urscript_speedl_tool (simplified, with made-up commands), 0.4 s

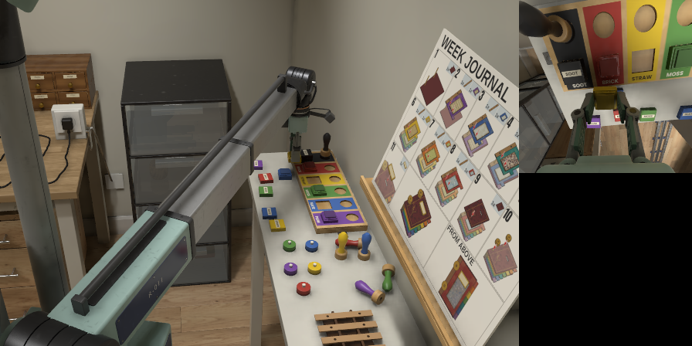R 125 869 1496, 0 100 0, 5 0 -100, 37. Base. Camera 1788, 1 53 85, 100 -3 0

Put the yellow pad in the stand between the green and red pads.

speedl(in_tool([0.082, 0.117, 0.027, 0.01, -0.01, -0.14]), a=5)
rq_move(181)
set_base([0.000, 0.000, 0.000])
